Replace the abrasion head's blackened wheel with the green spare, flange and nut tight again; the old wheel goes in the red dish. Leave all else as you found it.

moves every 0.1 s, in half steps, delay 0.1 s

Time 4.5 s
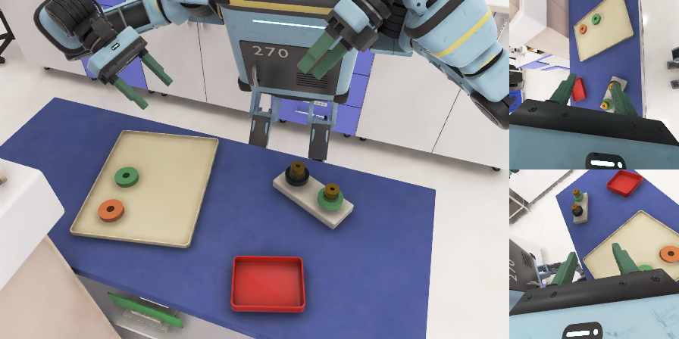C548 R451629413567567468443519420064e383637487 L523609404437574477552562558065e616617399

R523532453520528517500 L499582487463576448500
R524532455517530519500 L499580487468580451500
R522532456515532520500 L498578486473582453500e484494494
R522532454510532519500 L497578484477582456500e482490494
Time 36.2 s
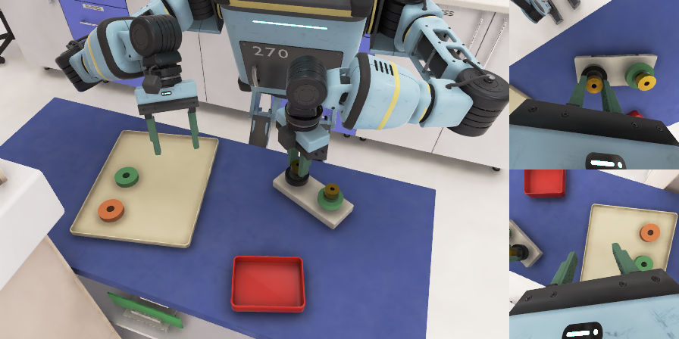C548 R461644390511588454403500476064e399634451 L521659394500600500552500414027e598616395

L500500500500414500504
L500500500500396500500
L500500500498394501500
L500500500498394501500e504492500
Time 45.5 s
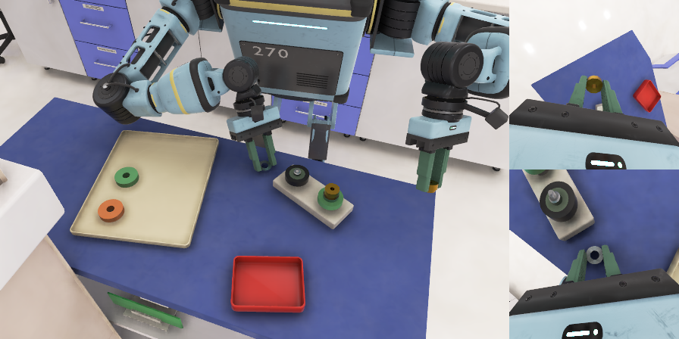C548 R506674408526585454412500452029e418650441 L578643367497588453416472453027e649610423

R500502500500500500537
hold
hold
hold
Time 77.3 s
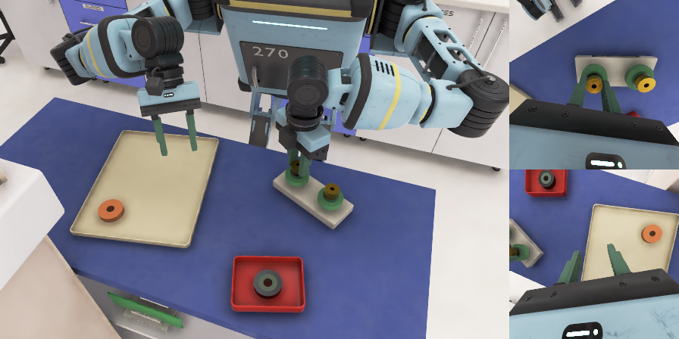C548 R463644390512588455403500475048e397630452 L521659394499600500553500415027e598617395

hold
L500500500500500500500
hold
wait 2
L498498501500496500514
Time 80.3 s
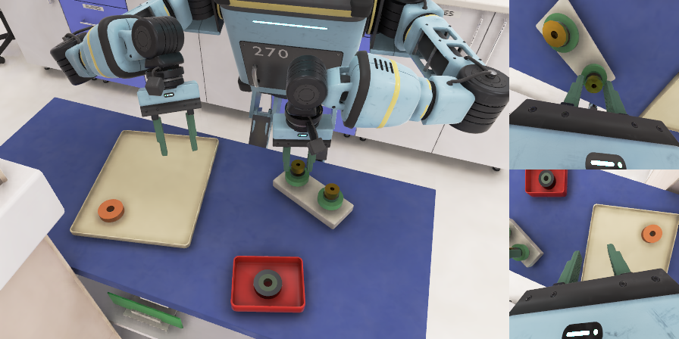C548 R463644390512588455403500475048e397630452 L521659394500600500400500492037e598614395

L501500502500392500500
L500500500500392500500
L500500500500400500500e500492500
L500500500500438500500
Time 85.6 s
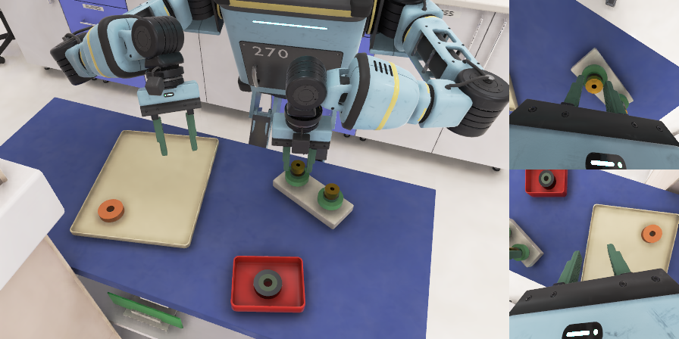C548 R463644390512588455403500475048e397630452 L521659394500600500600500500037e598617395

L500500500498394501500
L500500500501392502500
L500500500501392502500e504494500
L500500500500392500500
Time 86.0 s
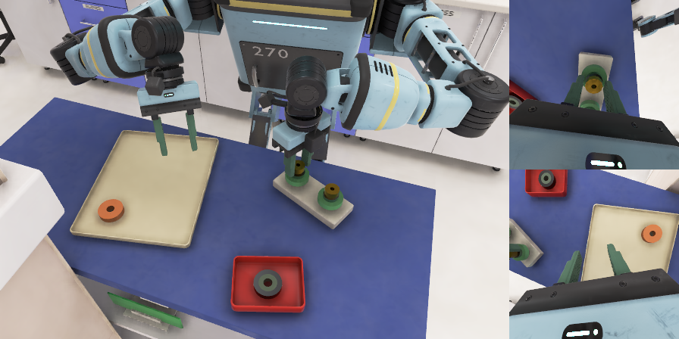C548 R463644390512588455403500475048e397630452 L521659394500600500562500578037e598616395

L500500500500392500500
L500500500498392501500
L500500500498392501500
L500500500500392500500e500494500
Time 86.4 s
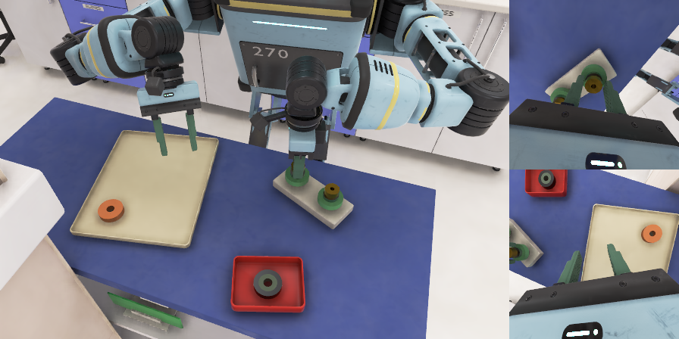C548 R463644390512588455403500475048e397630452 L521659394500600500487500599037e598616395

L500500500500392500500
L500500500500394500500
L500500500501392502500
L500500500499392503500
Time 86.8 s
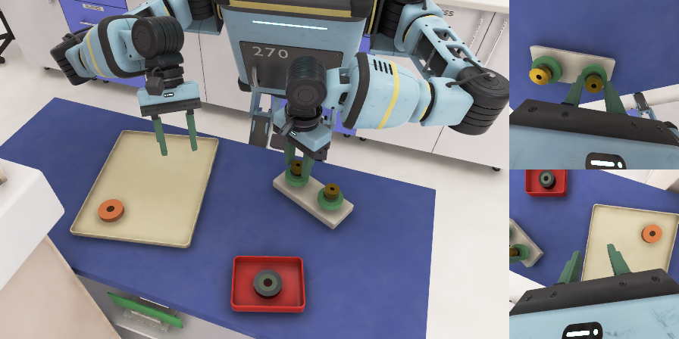C548 R463644390512588455403500475048e397630452 L521659394500600500419500559037e598616395

L500500500500394500500e500492500
L500500500500392500500
L500500500500392500500
L500500500500392500500
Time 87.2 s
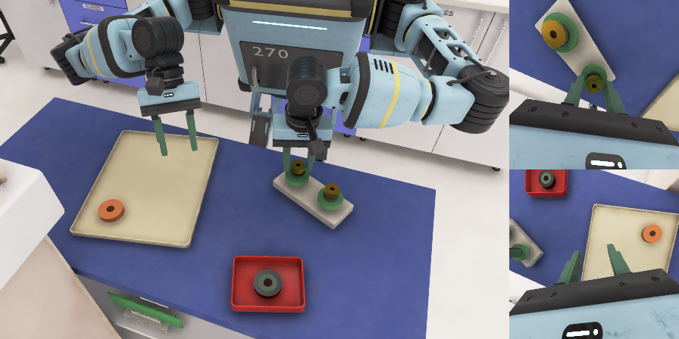C548 R463644390512588455403500475048e397630452 L521659394500600500400500493037e598615395

L500500500500392500500
L500500500500392500500e500492500
L500500500500398500500
L500500500500436500500
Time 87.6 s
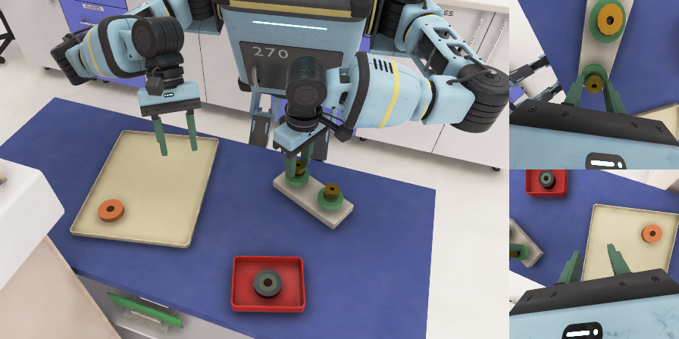C548 R463644390512588455403500475048e397630452 L521659394500600500436500423037e598614395

L500500500500478500500
hold
hold
L500500500500500500493
hold
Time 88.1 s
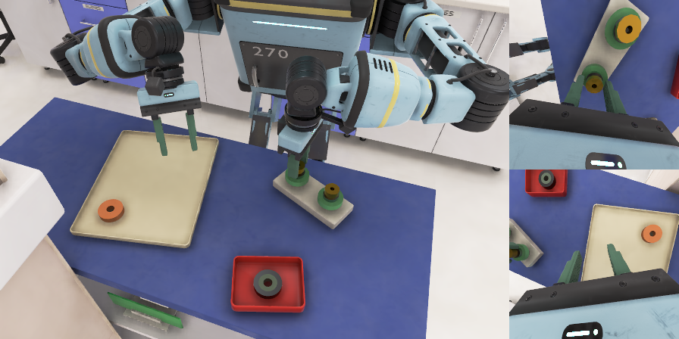C548 R463644390512588455403500475048e397630452 L521659394500600500451500413037e598614395

hold
L500500500500500500493
hold
L500500500500500500493
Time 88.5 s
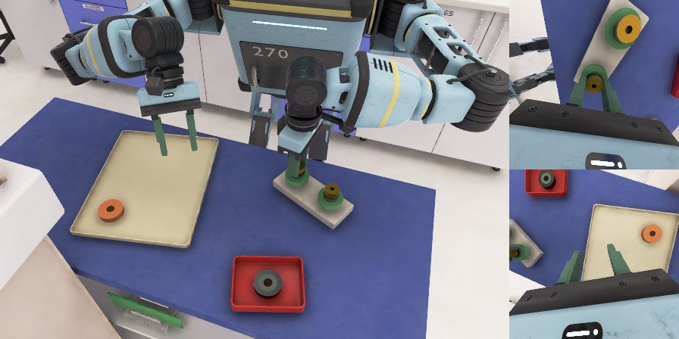C548 R463644390512588455403500475048e397630452 L521659394500600500452500413029e598614395

L500500500500524500500
L500500500500568500500
L500500500500598500500
L500500500500606500500
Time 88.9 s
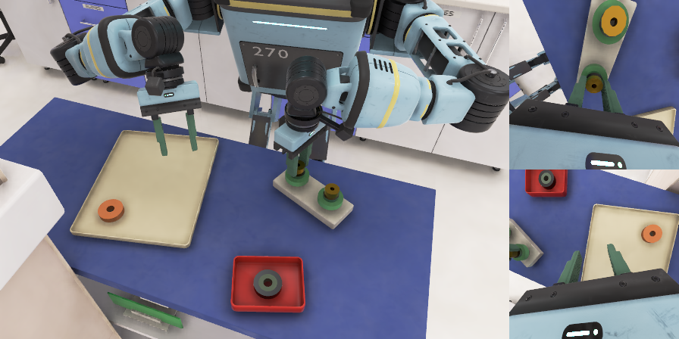C548 R463644390512588455403500475048e397630452 L521659394500600500426500433029e598614395

L500500500500606500500
L500500500500608500500
L500500500500608500500
L500500500499608498500
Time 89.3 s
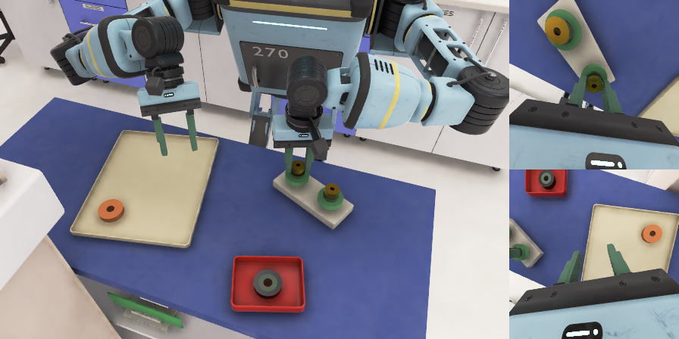C548 R463644390512588455403500475048e397630452 L521659394500600500400500507029e598615395

L500500500499608498500e500496500
L498500501499608498500
L498500501499608498500
L498500501501606497500
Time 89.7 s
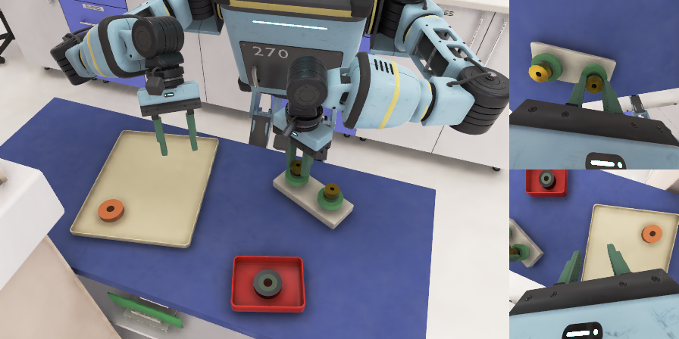C548 R463644390512588455403500475048e397630452 L521659394500600500436500577029e598615395

L498500501502608499500
L498500501500608500500
L498500501500608500500
L498500501500608500500
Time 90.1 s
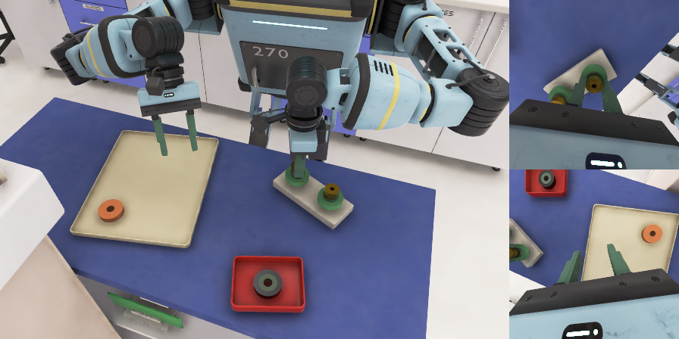C548 R463644390512588455403500475048e397630452 L521659394500600500521500598029e598616395

L498500501500606500500
L498500501500608500500
L498500501500610500500
L498500501502608499500e500496500
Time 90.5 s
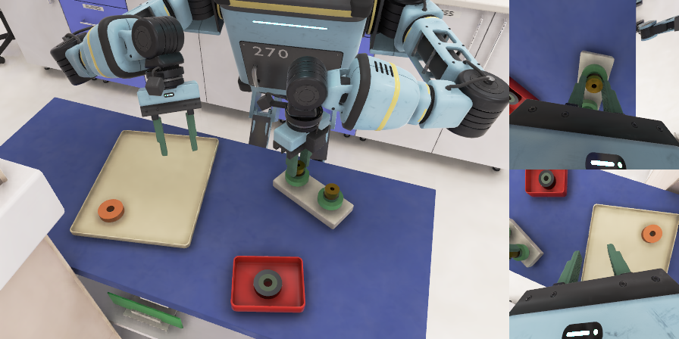C548 R463644390512588455403500475048e397630452 L521659394500600500579500561029e598617395

L499500503502608499500
L499500503500608500500
L499500503499608498500
L499500503499608498500
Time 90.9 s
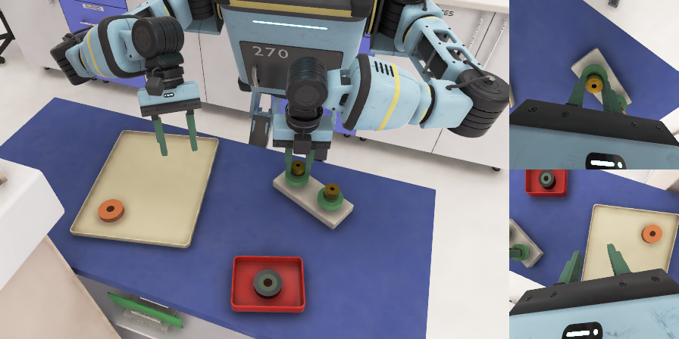C548 R463644390512588455403500475048e397630452 L521659394500600500599500485029e598617395

L499500503502606499500
L499500503502608499500
L501500502499584498500
L501500502500540500500
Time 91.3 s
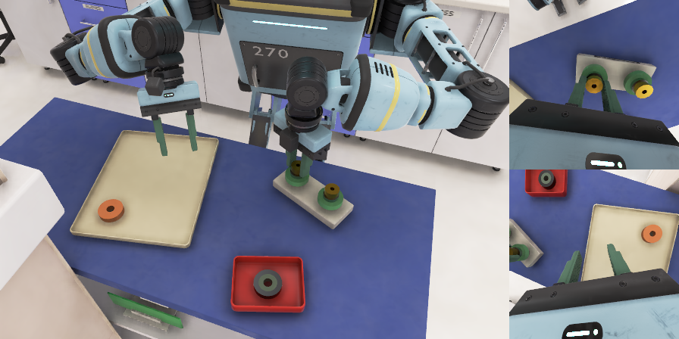C548 R463644390512588455403500475048e397630452 L521659394500600500559500420029e598618395

hold
L500500500499502498500
hold
hold
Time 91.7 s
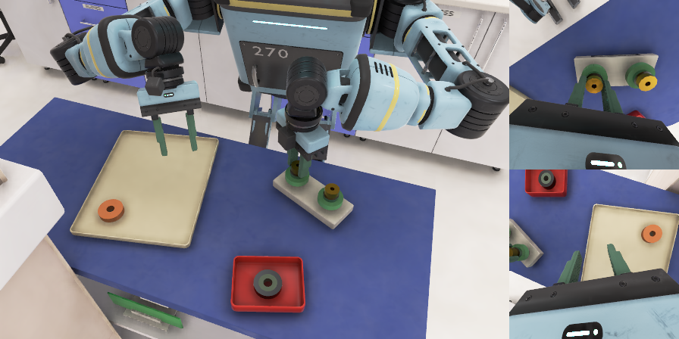C548 R463644390512588455403500475048e397630452 L521659394500600500551500414029e598618395

L501500502500496500514
L501500502500486500508
L500500500500454500500
L499500498500420500500e500494500
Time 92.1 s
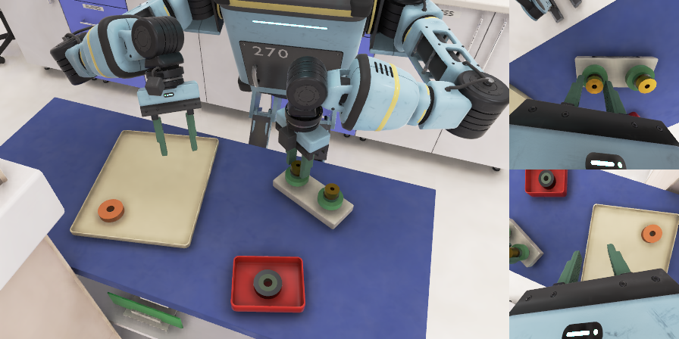C548 R463644390512588455403500475048e397630452 L521659394500600500558500419037e598618395

L500500500500400500500
L500500500500394500500
L500500500500394500500
L500500500500392500500
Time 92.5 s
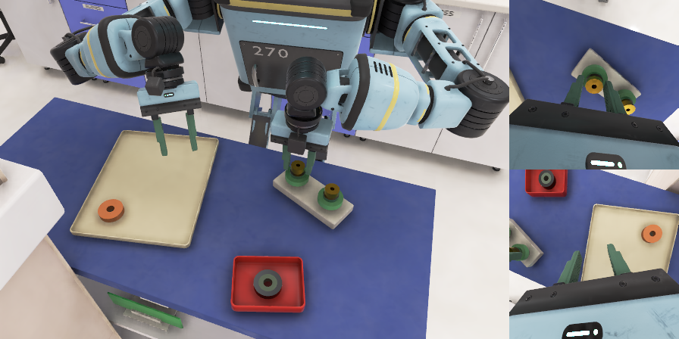C548 R463644390512588455403500475048e397630452 L521659394500600500598500479037e598617395

L500500500498392501500e502494499
L500500500499392503500
L500500500501392502500
L500500500500392500500
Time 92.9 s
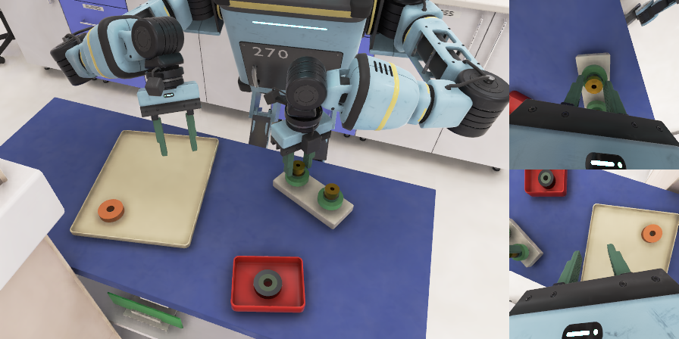C548 R463644390512588455403500475048e397630452 L521659394500600500583500556037e598617395

L500500500500392500500
L500500500500392500500e500492500
L500500500500394500500
L500500500498394501500
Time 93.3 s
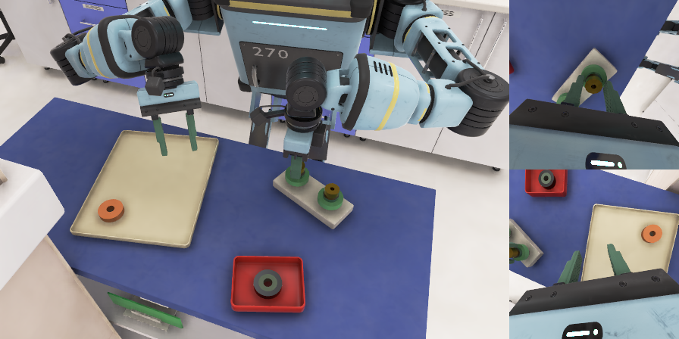C548 R463644390512588455403500475048e397630452 L521659394500600500516500599037e598616395

L500500500498394501500
L500500500500392500500
L500500500501392502500
L500500500500394500500e503492501
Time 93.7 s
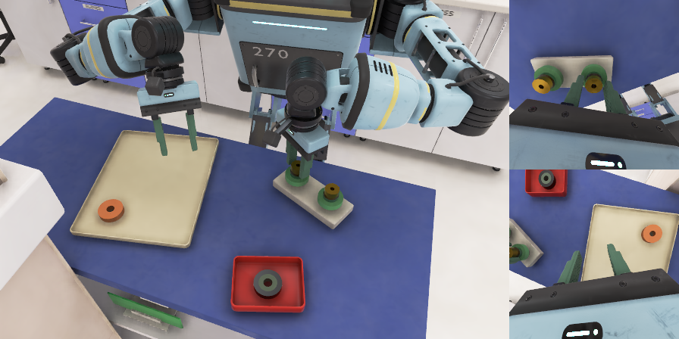C548 R463644390512588455403500475048e397630452 L521659394500600500440500580037e598616395

L500500500500394500500
L498498501498392501500
L500502500500392500500
L500500500500390500500
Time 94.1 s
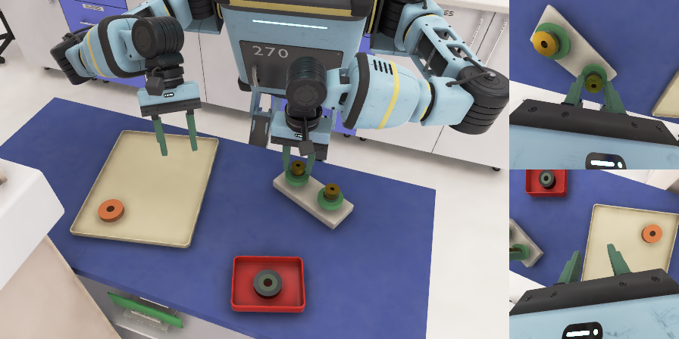C548 R463644390512588455403500475048e397630452 L521659394500600500400500503037e598615395

L500500500500392500500e502494499
L500500500498392501500
L500500500500394500500
L500498500500400500500
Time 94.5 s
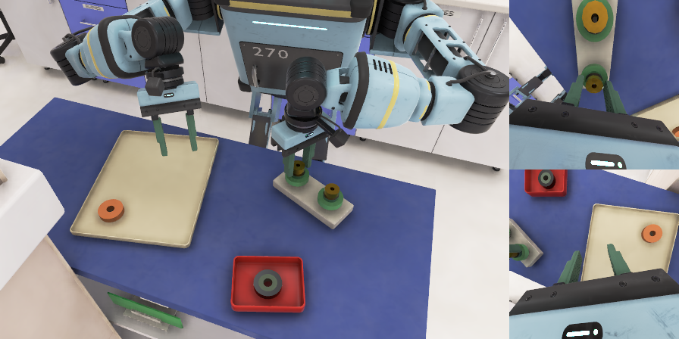C548 R463644390512588455403500475048e397630452 L521659394500600500429500430037e598614395

L500500500500436500500
hold
hold
hold
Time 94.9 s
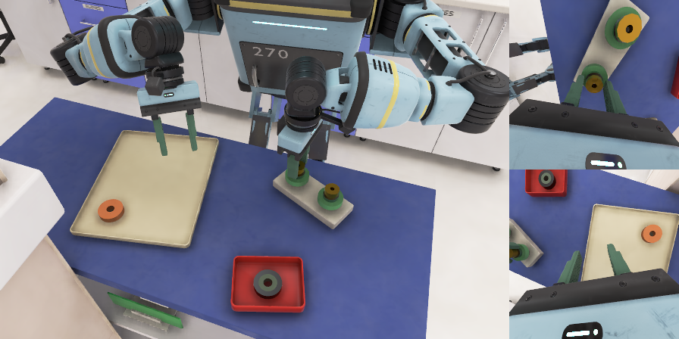C548 R463644390512588455403500475048e397630452 L521659394500600500451500413037e598614395

L500500500500500500493
hold
L500500500500500500493
L500500500500500500493
hold
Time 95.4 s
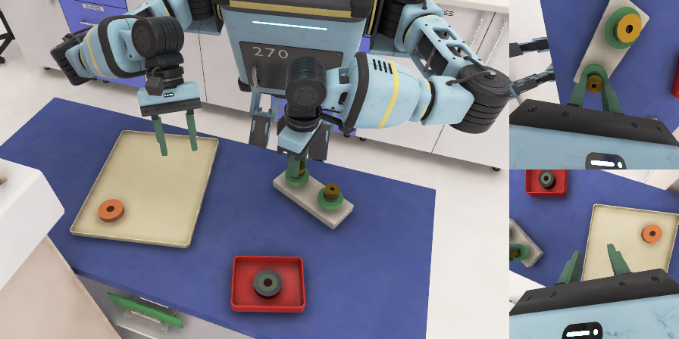C548 R463644390512588455403500475048e397630452 L521659394500600500451500413027e598614395

hold
L500500500500524500493
L500500500500566500504
L500500500500598500500
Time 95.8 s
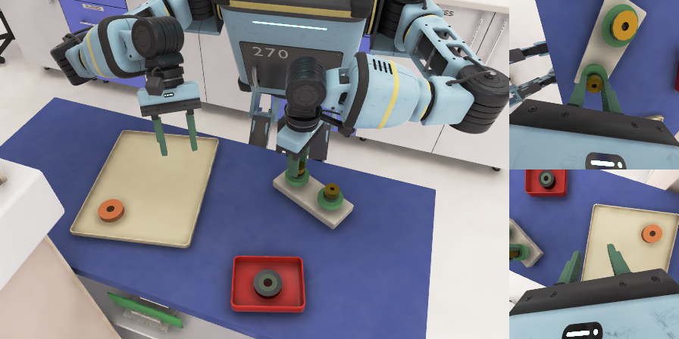C548 R463644390512588455403500475048e397630452 L521659394500600500433500426027e598615395

L500500500500608500500e503498501
L500500500500608500500
L500500500500608500500
L500500500499608498500
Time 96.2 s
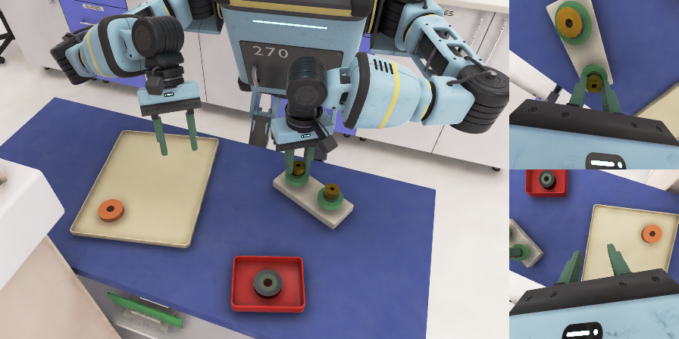C548 R463644390512588455403500475048e397629452 L521659394500600500401500487027e598615395

L500500500499606498500
L499500498501608497500
L499500498501608497500
L497500499500608500500
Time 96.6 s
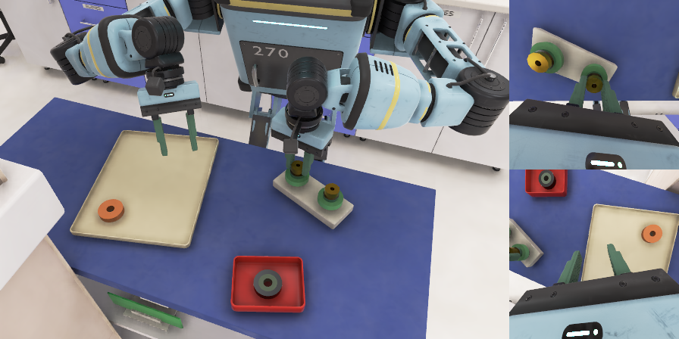C548 R463644390512588455403500475048e397630452 L522659394500600500429500570027e598616395

L498500501500608500500
L498500501500608500500
L498500501500608500500
L498500501500608500500
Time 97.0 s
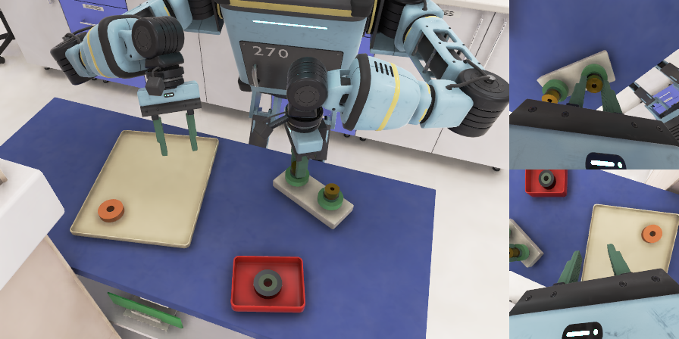C548 R463644390512588455403500475048e397630452 L522659394500600500501500600027e598617395

L498500501500608500500e500494500
L498500501500608500500
L498500501500606500500
L498500501499608498500
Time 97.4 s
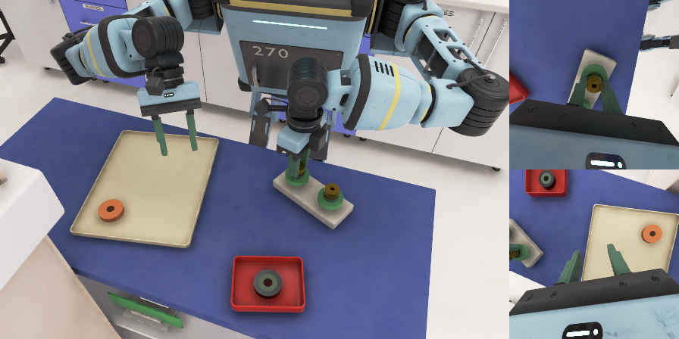C548 R463644390512588455403500475048e397630452 L522659394500600500565500576027e598616395

L499500503499610498500
L499500503500608500500
L499500503502608499500
L499500503501608497500
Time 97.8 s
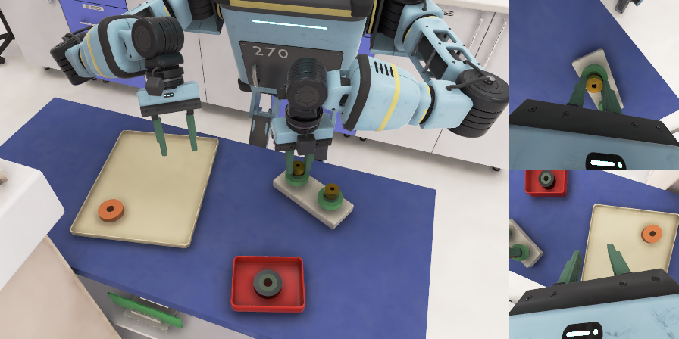C548 R463644390512588455403500475048e397630452 L521660394500600500600500495027e598617395

L499500503500608500500
L499500503499610498500
L499500503499608498500
L501500502501584497500
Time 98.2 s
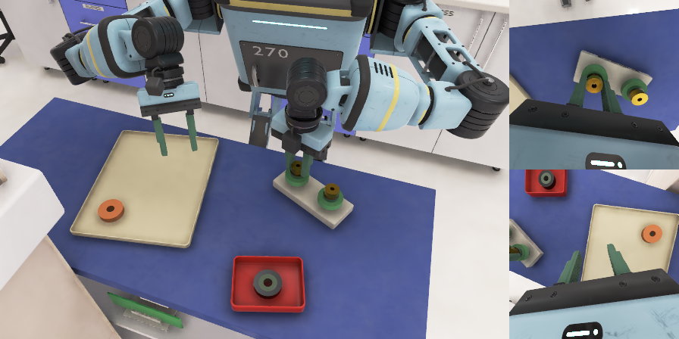C548 R463644390512588455403500475048e397630452 L521660394500600500573500432027e598618395

L501500502501542497500
hold
L501500502500500500500
hold
hold
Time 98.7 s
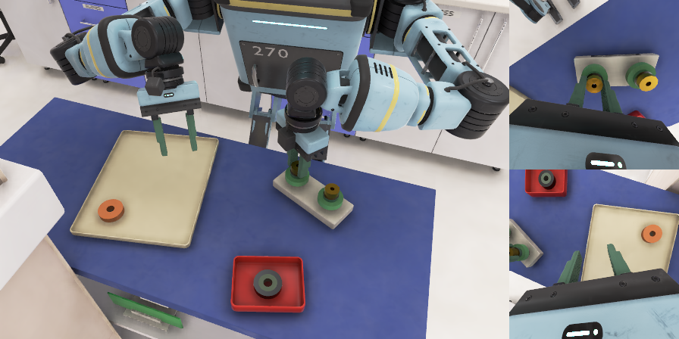C548 R463644390512588455403500475048e397630452 L521660394500600500551500414027e598618395

L501500502500496500514
L501500502500486500510
L501500502500454500500
L500500500500420500500e502492499
L499500498500400500500
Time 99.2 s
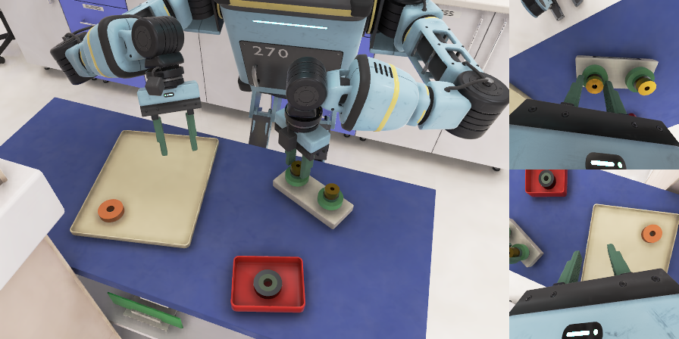C548 R463644390512588455403500475048e397630452 L521660394500600500564500423037e598618395

L499500498500394500500
L500500500500392500500
L500500500500392500500
L500500500498392501500
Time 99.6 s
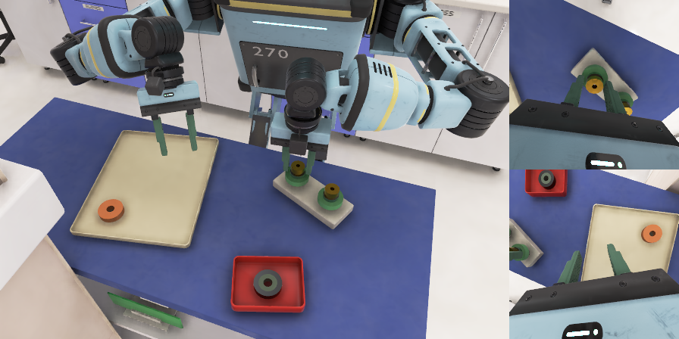C548 R463644390512588455403500475048e397630452 L521660394500600500600500500037e598617395

L500500500499392503500e503494501
L501500502501394502500
L500500500500392500500
L500502500500392500500
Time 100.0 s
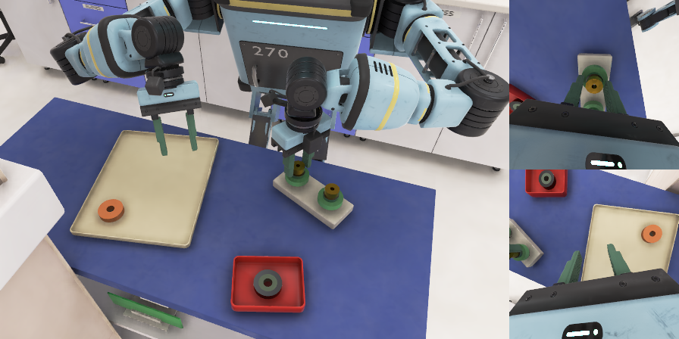C548 R463644390512588454403500475048e397630452 L521659394500600500576500564037e598616395

L500500500500392500500
L500500500500394500500e502494499
L500500500498394501500
L500498500498392501500
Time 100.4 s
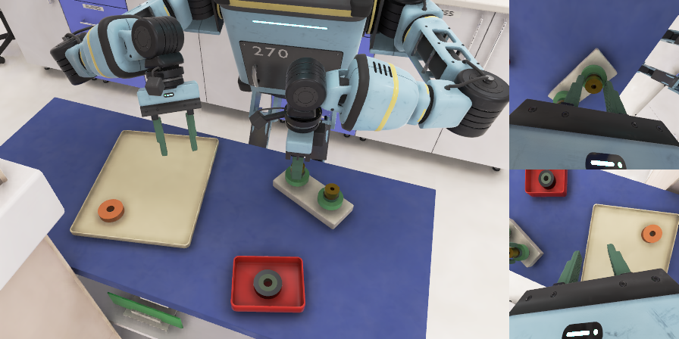C548 R463644390512588455403500475048e397630452 L521660394500600501507499600037e598616395

L500498500499392503500
L500500500501392502500
L500500500500392500500
L500500500500392500500e500492500
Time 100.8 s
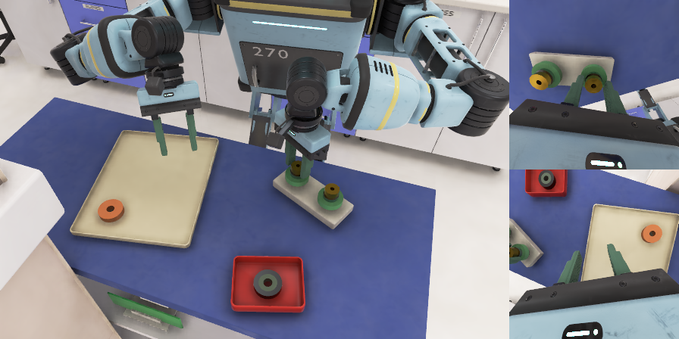C548 R463644390512588455403500475048e397630452 L521660394500600500433500574037e598616395

L500500500500394500500
L500500500500394500500
L500500500500392500500
L500500500500392500500
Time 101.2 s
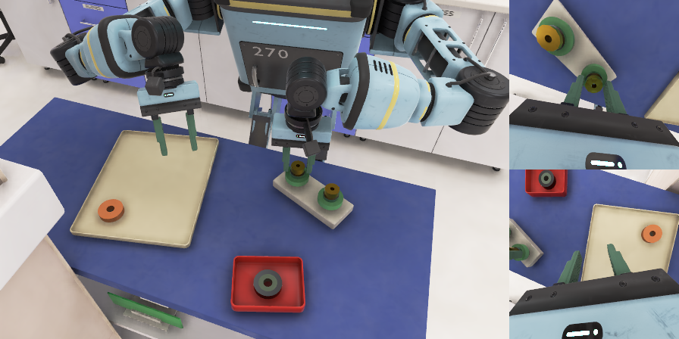C548 R463644390512588455403500475048e397630452 L521660394500600500400500492037e598615395

L500500500500392500500e504494500
L500500500500392500500
L500500500500400500500
L500500500500438500500
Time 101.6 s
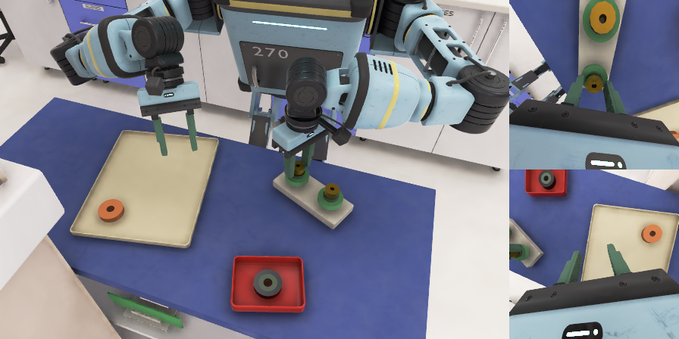C548 R463644390512588455403500475048e397630452 L521660394500600500436500423037e598615395

L500500500500478500500
hold
hold
L500500500500500500463
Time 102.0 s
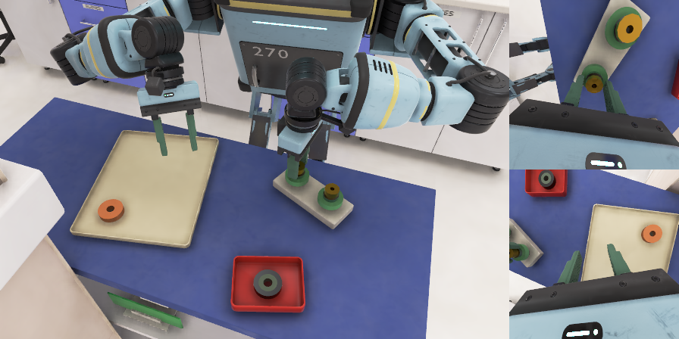C548 R463644390512588455403500475048e397630452 L521660394500600500451500413037e598615395

hold
hold
hold
L500500500500508500500
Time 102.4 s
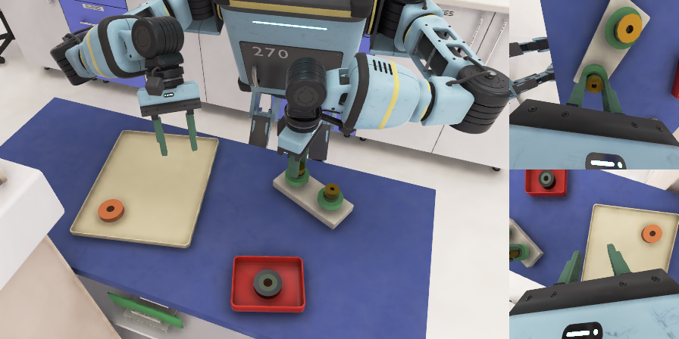C548 R463644390512588455403500475048e397630452 L521660394500600500451500413029e598615395

L500500500500546500500
L500500500500588500500
L500502500500608500500
L500502500500612500500
